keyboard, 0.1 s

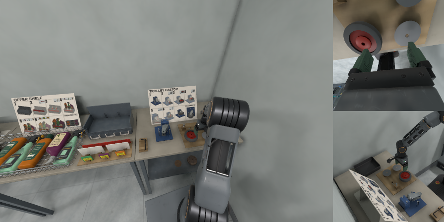R 252 611 519, -2 100 4, 99 1 15, 86. Base. Camera 1527, 0 63 78, 100 0 0

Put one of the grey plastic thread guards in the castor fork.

> d11 f3 w2 e1
